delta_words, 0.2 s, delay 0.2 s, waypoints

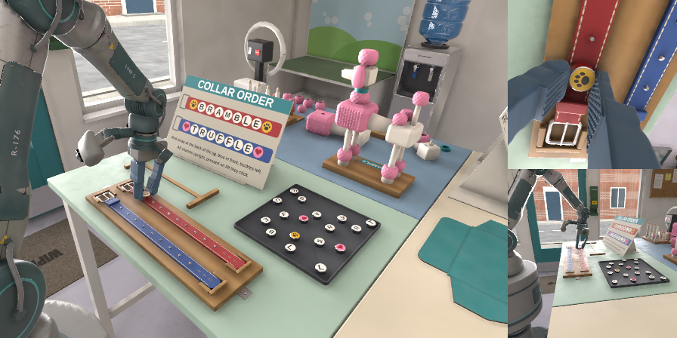R -278 517 747, -13 98 -15, -65 -20 -73, 22. Base. Camera 1370, 2 50 87, 100 -4 0

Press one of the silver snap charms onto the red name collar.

R up 2 tipaway 0 close 10 B500499500
